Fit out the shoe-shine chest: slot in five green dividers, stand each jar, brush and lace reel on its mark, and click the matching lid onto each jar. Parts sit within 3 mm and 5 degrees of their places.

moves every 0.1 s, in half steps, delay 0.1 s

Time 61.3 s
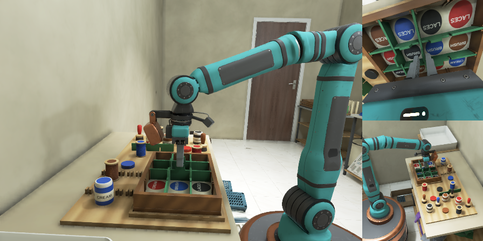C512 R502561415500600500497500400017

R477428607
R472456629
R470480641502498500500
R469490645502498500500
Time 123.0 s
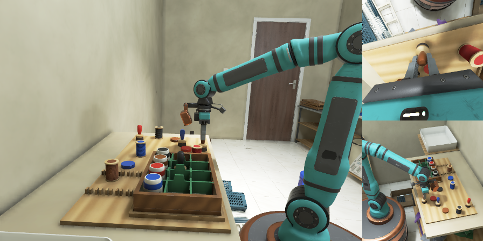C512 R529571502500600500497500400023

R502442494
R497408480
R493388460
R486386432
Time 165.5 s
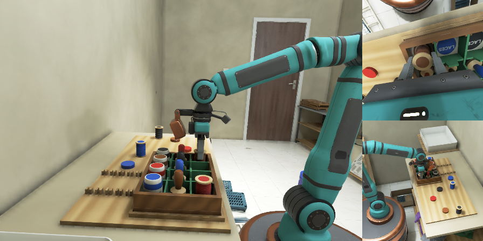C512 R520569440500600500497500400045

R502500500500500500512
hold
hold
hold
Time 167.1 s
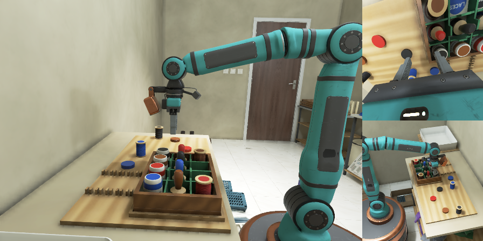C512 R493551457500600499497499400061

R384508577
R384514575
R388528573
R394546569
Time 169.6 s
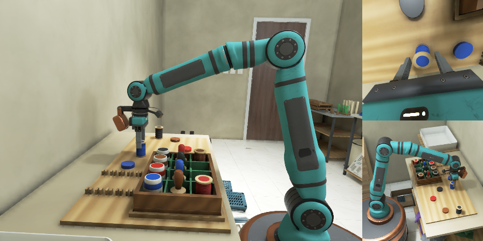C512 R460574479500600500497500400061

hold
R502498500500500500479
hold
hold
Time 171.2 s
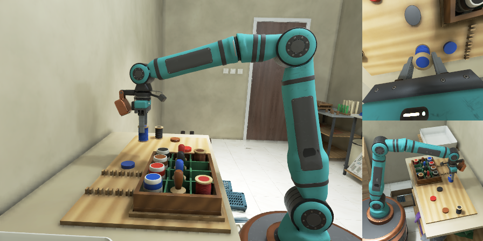C512 R464554475500600500497500400045

R592438415
R595454409
R599472407
R601482405
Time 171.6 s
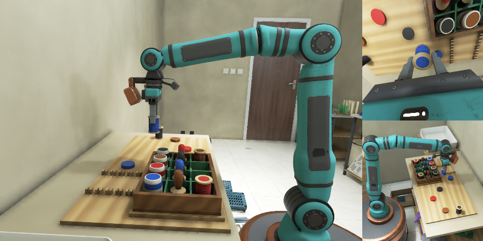C512 R479542460500600500497500400045

R603490403
R603494403
R603498403
R603500405
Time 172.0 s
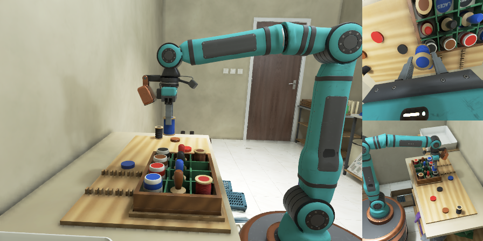C512 R496541445500600501497501400045

R603510405
R599524409
R588552417
R572574432
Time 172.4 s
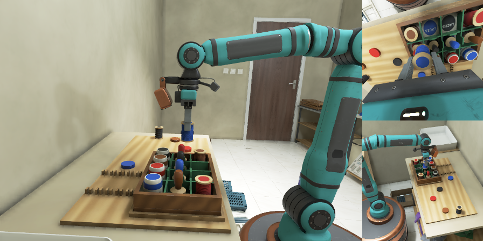C512 R512543429500600501497501400045

R549580455
R529568475
R514544490
hold
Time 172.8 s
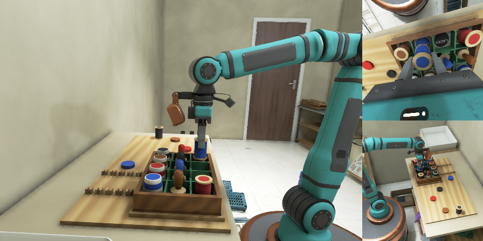C512 R519554422500600500497500400045

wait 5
R500498502
hold
hold
R502510502
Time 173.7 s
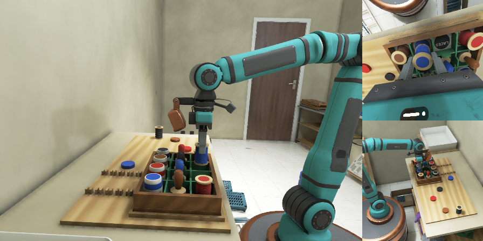C512 R519557422500600500497500400045

R502522502
R502540502
R502552502
R502552500
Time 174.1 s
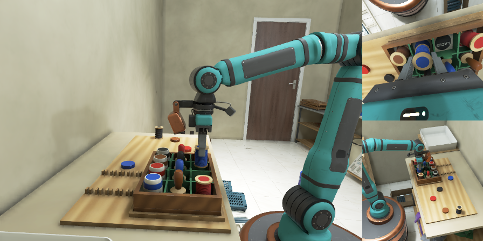C512 R519560422500600500497500400045

R502544500
R502528500
R502518500
hold
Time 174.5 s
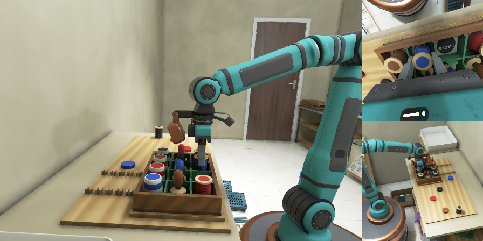C512 R519568422500600500497500400045

hold
hold
R500500500500500500511
hold
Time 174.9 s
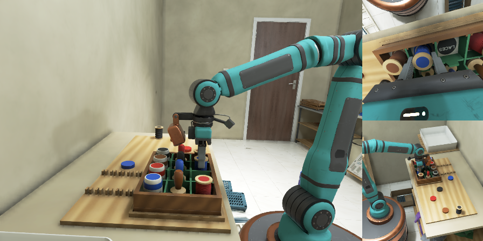C512 R520569422500600500497500400045

hold
hold
R502484500
R502460502
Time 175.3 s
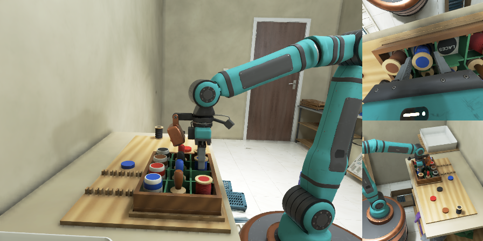C512 R519569422500600500497500400056

R498428512
R491404530
R480404559
R469426589
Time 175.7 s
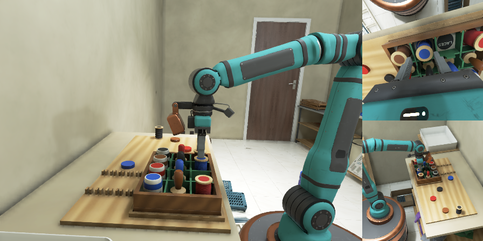C512 R518556426500600500497500400056

R459456615500500500504
R454480629
R450492636
R450498638
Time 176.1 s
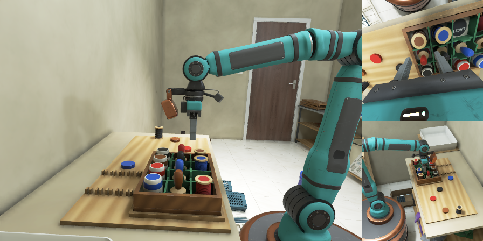C512 R511551445500600499497499400060

R450500638
R450500638
R450500638
R450500638
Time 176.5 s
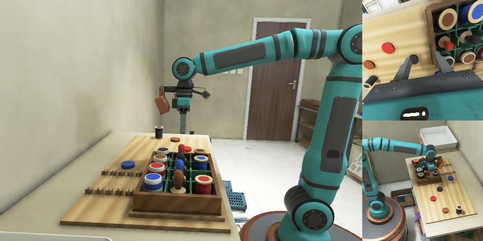C512 R504551464500600499497499400060

R450500638
R450500638
R450500638
R450500638
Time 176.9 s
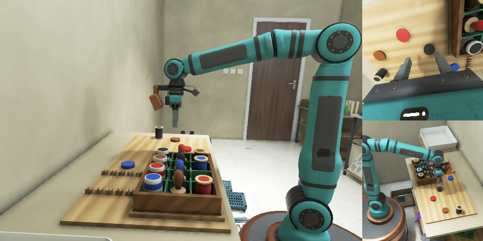C512 R495551486500600499497499400060

R450502638
R450504638
R450508636
R452510635
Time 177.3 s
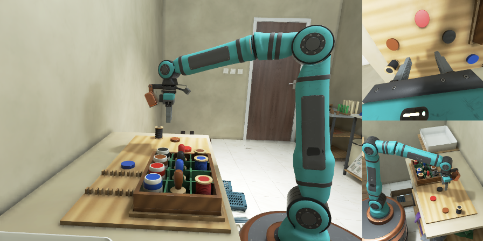C512 R487551508500600499497499400060

R452514633
R452518634
R452528629
R454540625
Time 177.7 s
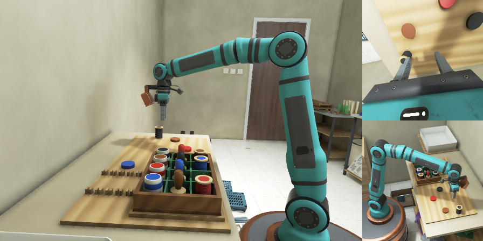C512 R478554532500600499497499400060

R463550605
R474554573
R487544540
hold
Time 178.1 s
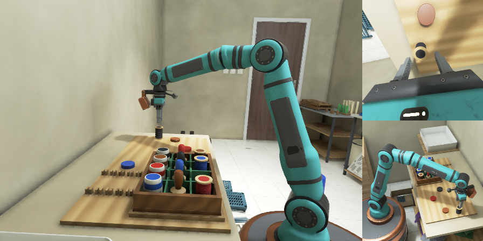C512 R473563547500600499497499400060

hold
hold
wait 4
R502496496
hold
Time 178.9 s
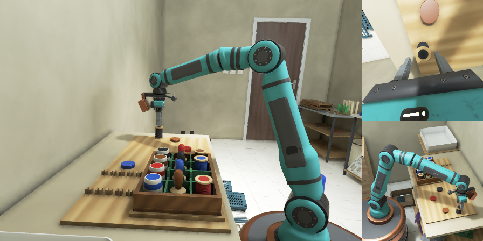C512 R472564547500600500497500400060

hold
hold
hold
R500512500
R500528500
